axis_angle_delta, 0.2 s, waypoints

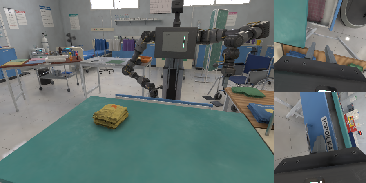R 390 -70 712, 73 58 -36, 44 0 90, 0. L 461 370 927, 7 0 -100, -100 0 -7, 33. Base. Camera 1576 63 1277, -89 -25 -37, -27 96 0

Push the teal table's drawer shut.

right position: 7.4 0.0 0.0; rotation: -0.60 -0.45 -0.66 0.4
left position: 0.2 0.1 -0.1; rotation: -0.19 0.98 -0.03 0.2
base: 0.0 0.0 0.0
